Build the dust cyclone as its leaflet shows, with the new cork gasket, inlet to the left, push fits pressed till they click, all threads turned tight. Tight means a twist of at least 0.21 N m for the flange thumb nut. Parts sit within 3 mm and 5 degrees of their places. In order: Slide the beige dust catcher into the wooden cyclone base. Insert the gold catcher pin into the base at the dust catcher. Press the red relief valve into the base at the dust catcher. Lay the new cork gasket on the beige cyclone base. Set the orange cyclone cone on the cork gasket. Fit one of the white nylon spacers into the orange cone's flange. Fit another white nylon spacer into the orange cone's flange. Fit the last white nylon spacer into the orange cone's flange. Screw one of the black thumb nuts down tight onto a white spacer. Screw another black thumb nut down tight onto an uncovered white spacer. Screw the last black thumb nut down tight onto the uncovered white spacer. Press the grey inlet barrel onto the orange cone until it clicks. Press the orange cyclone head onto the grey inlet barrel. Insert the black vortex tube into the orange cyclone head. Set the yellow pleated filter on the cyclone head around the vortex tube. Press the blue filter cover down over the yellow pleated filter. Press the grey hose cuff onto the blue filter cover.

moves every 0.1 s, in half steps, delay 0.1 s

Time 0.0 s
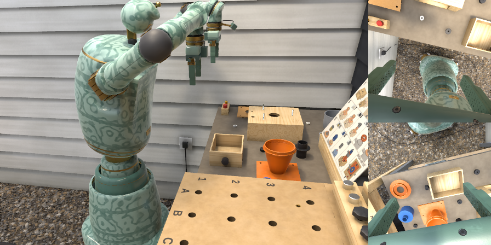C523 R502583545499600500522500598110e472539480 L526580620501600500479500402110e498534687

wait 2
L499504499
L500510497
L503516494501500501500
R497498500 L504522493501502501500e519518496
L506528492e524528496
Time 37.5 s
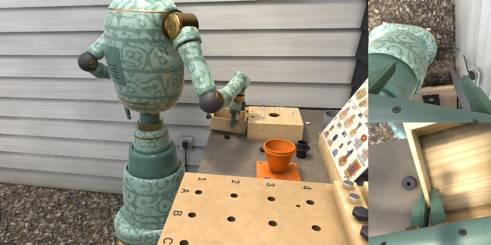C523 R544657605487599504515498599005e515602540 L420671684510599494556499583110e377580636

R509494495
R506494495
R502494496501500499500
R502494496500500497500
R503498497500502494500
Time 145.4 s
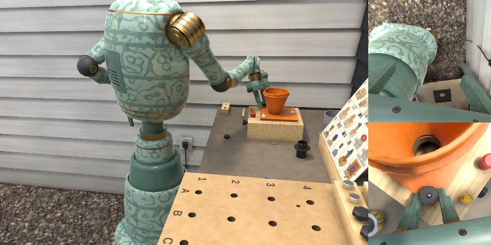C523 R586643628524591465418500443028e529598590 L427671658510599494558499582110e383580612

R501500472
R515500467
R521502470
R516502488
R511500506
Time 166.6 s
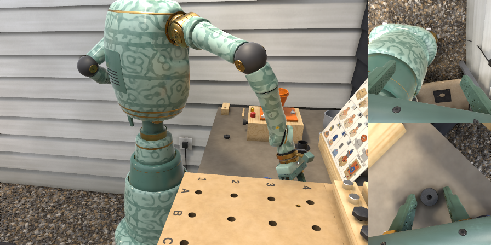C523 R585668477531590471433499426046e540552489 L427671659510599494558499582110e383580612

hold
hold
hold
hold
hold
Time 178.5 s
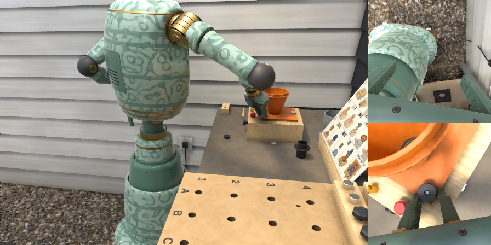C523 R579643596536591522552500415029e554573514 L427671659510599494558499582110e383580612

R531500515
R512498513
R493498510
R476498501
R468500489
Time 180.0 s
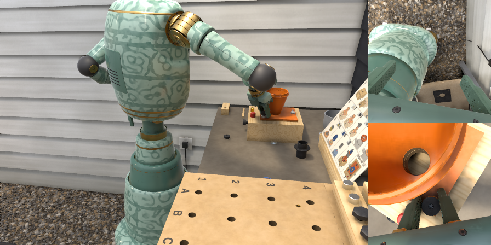C523 R582643598537591521551499414029e556575518 L428671658510599494558499581110e383580612

R474500484
R488500481
R509500489
R527500499
R536500510
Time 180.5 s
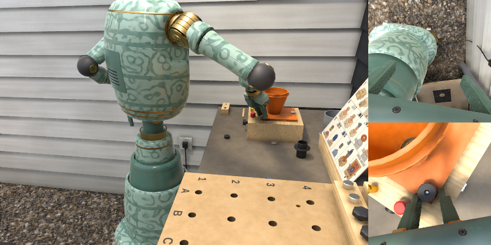C523 R579643596535591522552501415029e555573515 L427671659510599494558499582110e383580612

R533500515
R512498513
R491498508
R475498499
R468500489
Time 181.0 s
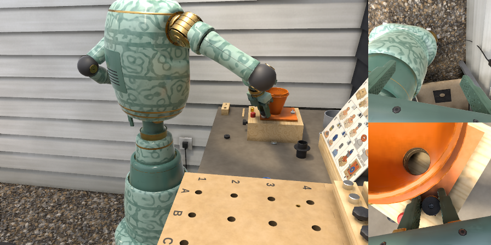C523 R582643598537591521551499414029e556575518 L428671658510599494558499581110e383580612

R474500484
R485500481
R496500487
hold
R502500496
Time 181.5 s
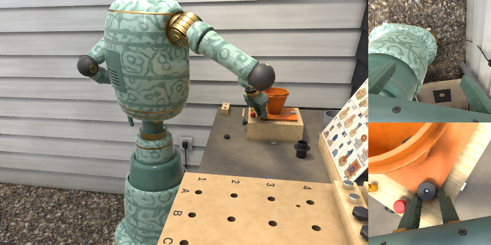C523 R578643595536591522552500414028e554573514 L427671659510599494558499582110e383580612

hold
R503500497
R516500499
R530500502
R536500510
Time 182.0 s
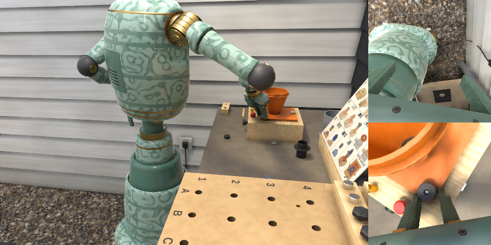C523 R578643596535591522552501415029e554573514 L427671659510599494558499582110e383580612

R532500517
R514500515
R493498510
R476498498
R465498489
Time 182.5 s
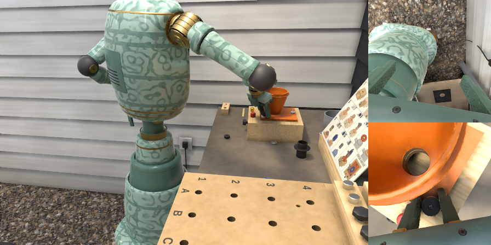C523 R581644598537591521551499414028e555575517 L428671658510599494558499581110e383580612

R474498484
R488500481
R510500490
R527500499
R534500510
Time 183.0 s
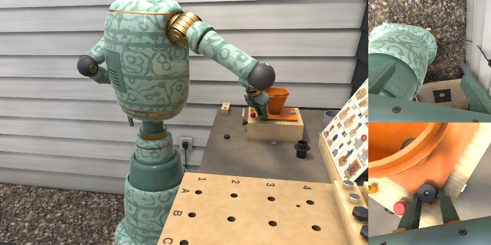C523 R579643596536591522552500415029e554573514 L427671659510599494558499582110e383580612

R532500517
R514500515
R493498510
R476498498
R465498489
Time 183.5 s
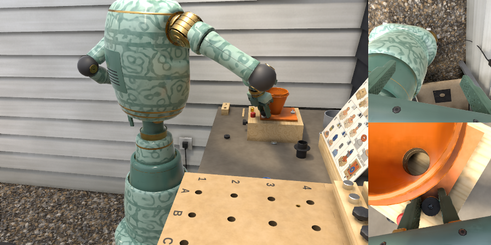C523 R582644598537591521551499414029e556575518 L428671658510599494558499581110e383580612

R474498484
R489500483
R510500490
R527500499
R534500510
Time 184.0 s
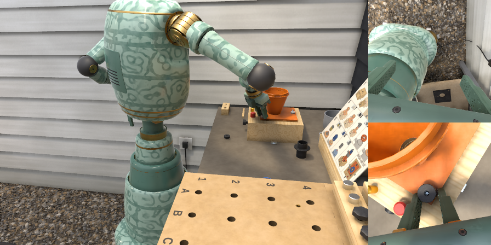C523 R579644596535591522552501415029e555573515 L427671659510599494558499582110e383580612

R531498515
R514500515
R493500510
R475498499
R466498488
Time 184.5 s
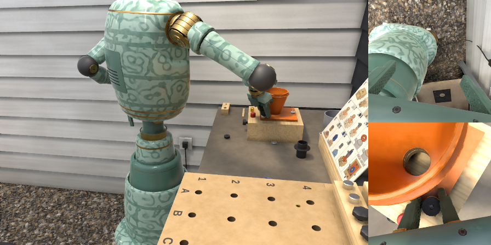C523 R581644598537591521551499414029e555575517 L428671658510599494558499581110e383580612

R472498482
R489498483
R510500490
R528500498
R535500508
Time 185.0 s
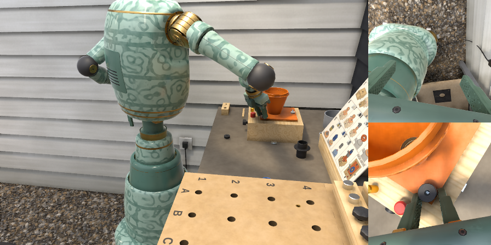C523 R580643596536591522552501415029e555573515 L427671659510599494558499582110e383580612

R531500515
R514500515
R493500510
R475498499
R466498488
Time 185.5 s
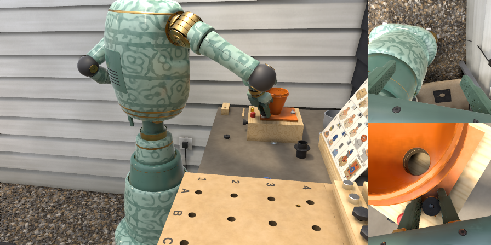C523 R582644598537591521551499414029e556575518 L428671658510599494558499581110e383580612

R472498482
R489498483
R509500489
R526500498
R523500504
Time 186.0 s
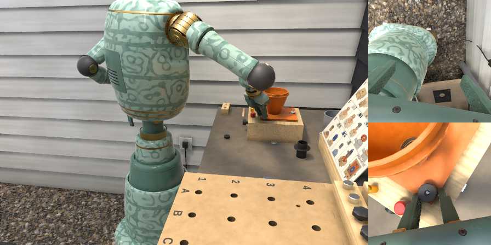C523 R579644596536591522552500415029e554573514 L427671659510599494558499582110e383580612

R511500506499500499506
R504500504499486499500
R498500504500470500500
R499498501501464499500
R499498499501464499500
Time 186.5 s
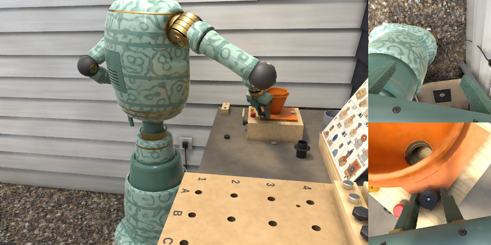C523 R580644597532591528566500425035e555572514 L427671659510599494558499582110e383580612

R500498500500462500500
R499498501500462500500
R497500503501464501500
R500500500500466500500
R500498500500478500500
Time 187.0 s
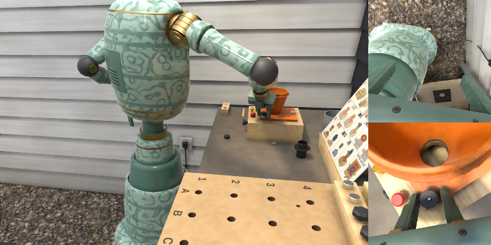C523 R580644597522591536586500448035e555568511 L427671659510599494558499582110e383580612

hold
hold
hold
R500500500500500500464
hold
hold
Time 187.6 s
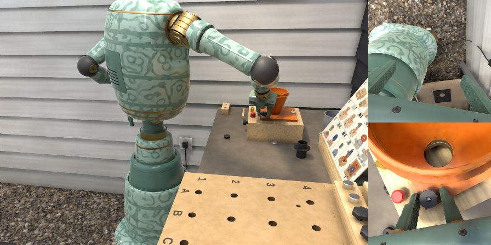C523 R580643597519591538589500454025e556567511 L427671659510599494558499582110e383580612

hold
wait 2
R501500499501514499500
R502498496501528499500
R502498496500532500500
R502498496500532500500
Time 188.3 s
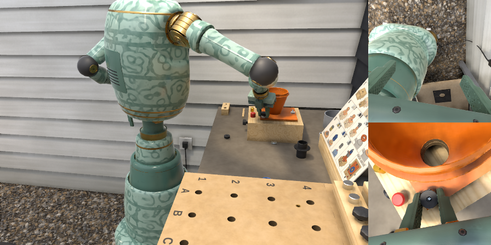C523 R580643597524591535583500444025e555568511 L427671659510599494558499582110e383580612

R502498496500534500500
R502498496500534500500
R502498496500534500500
R502498496500534500500
R502498496500532500500
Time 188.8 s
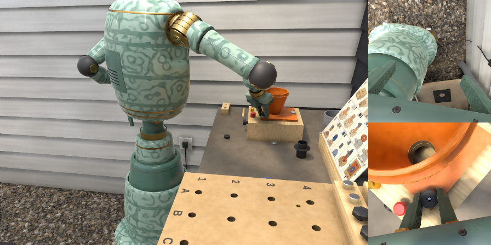C523 R580643597533590527563500422025e555572514 L427671659510599494558499582110e383580612

R502498496500532500500
R502498496500526500500
R502498496500518500500
R502498496500514500500
R499500499500498500500
